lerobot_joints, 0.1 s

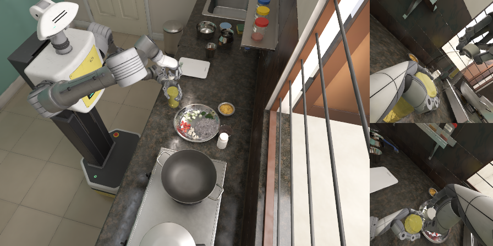R joints 121 19 -96 121 68 -70 122, 455 194 247, -1 0 -100, 97 24 -1, 29, tips 15 27 134, 26 71 136, 6 72 136, -11 43 72. L joints -17 36 -20 135 38 -18 76, 463 164 114, 26 -96 -9, -96 -26 1, 39, tips 15 -29 132, 25 -98 138, 7 -69 136, -12 -80 131. Torso joints 743. Camera 731 -633 1094, -13 54 -83, 97 24 1
{"right_j1.pos": 120.7, "right_j2.pos": 18.7, "right_j3.pos": -96.0, "right_j4.pos": 121.3, "right_j5.pos": 68.2, "right_j6.pos": -70.0, "right_j7.pos": 122.2, "right_grip.pos": 28, "right_thumb_x.pos": 14.6, "right_thumb_y.pos": 26.5, "right_thumb_z.pos": 134.1, "right_index_x.pos": 25.9, "right_index_y.pos": 70.7, "right_index_z.pos": 136.0, "right_middle_x.pos": 6.4, "right_middle_y.pos": 71.9, "right_middle_z.pos": 135.6, "right_ring_x.pos": -11.0, "right_ring_y.pos": 43.4, "right_ring_z.pos": 71.9, "left_j1.pos": -16.9, "left_j2.pos": 35.8, "left_j3.pos": -19.9, "left_j4.pos": 135.4, "left_j5.pos": 38.5, "left_j6.pos": -18.3, "left_j7.pos": 76.1, "left_grip.pos": 37, "left_thumb_x.pos": 15.2, "left_thumb_y.pos": -28.5, "left_thumb_z.pos": 131.7, "left_index_x.pos": 25.5, "left_index_y.pos": -97.6, "left_index_z.pos": 137.8, "left_middle_x.pos": 7.1, "left_middle_y.pos": -68.9, "left_middle_z.pos": 136.0, "left_ring_x.pos": -11.6, "left_ring_y.pos": -79.9, "left_ring_z.pos": 131.0, "t1.pos": 743.5}

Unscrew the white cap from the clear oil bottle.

{"right_j1.pos": 120.7, "right_j2.pos": 18.7, "right_j3.pos": -96.0, "right_j4.pos": 121.2, "right_j5.pos": 68.3, "right_j6.pos": -69.9, "right_j7.pos": 122.1, "right_grip.pos": 11, "right_thumb_x.pos": 15.6, "right_thumb_y.pos": 30.5, "right_thumb_z.pos": 134.1, "right_index_x.pos": 25.8, "right_index_y.pos": 70.2, "right_index_z.pos": 134.9, "right_middle_x.pos": 6.3, "right_middle_y.pos": 65.9, "right_middle_z.pos": 134.7, "right_ring_x.pos": -11.0, "right_ring_y.pos": 42.6, "right_ring_z.pos": 72.3, "left_j1.pos": -16.8, "left_j2.pos": 36.1, "left_j3.pos": -20.1, "left_j4.pos": 135.0, "left_j5.pos": 38.6, "left_j6.pos": -17.7, "left_j7.pos": 75.7, "left_grip.pos": 23, "left_thumb_x.pos": 16.1, "left_thumb_y.pos": -51.2, "left_thumb_z.pos": 126.0, "left_index_x.pos": 25.4, "left_index_y.pos": -89.8, "left_index_z.pos": 138.8, "left_middle_x.pos": 5.7, "left_middle_y.pos": -60.9, "left_middle_z.pos": 134.0, "left_ring_x.pos": -11.6, "left_ring_y.pos": -82.9, "left_ring_z.pos": 131.0, "t1.pos": 743.3}
